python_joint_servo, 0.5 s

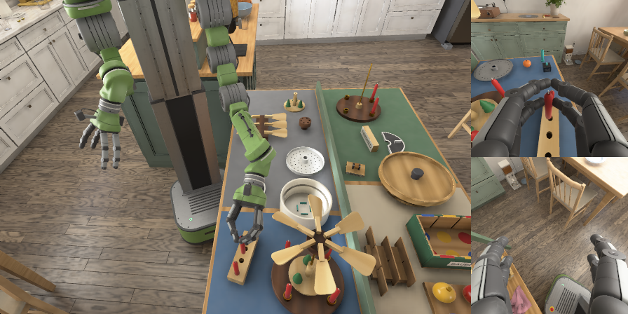R joints -8 -64 93 96 96 132 -86, 391 -300 275, 31 -53 -79, -86 -50 0, 126, tips 18 -74 147, 18 74 147, -18 74 147, -18 -74 147. L joints -2 15 31 48 58 -52 53, 764 48 162, 73 -52 -44, -58 -82 0, 0, tips 18 8 146, 18 -5 146, -18 -14 147, -18 12 147. Torso joints 809. Base. Camera 1105 -25 839, -68 16 -71, 31 95 -8
right.servo_j([-0.136, -1.119, 1.617, 1.674, 1.672, 2.299, -1.501])
right.gripper.move(0.126)
right.move_thumb(0.018, -0.074, 0.147)
right.move_index(0.018, 0.074, 0.147)
right.move_middle(-0.018, 0.074, 0.147)
right.move_ring(-0.018, -0.074, 0.147)
left.servo_j([-0.038, 0.269, 0.542, 0.845, 1.019, -0.905, 0.921])
left.gripper.move(0.000)
left.move_thumb(0.018, 0.008, 0.146)
left.move_index(0.018, -0.005, 0.146)
left.move_middle(-0.018, -0.014, 0.147)
left.move_ring(-0.018, 0.012, 0.147)
torso.move(0.809)
base.move(0.000, 0.000, 0.000)

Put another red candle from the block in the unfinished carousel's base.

right.servo_j([-0.134, -1.117, 1.616, 1.672, 1.674, 2.298, -1.501])
left.servo_j([0.113, -0.011, 0.688, 1.113, 0.933, -0.960, 1.084])
left.move_thumb(0.018, 0.005, 0.145)
left.move_index(0.018, 0.000, 0.144)
left.move_middle(-0.018, -0.008, 0.145)
left.move_ring(-0.018, 0.005, 0.145)
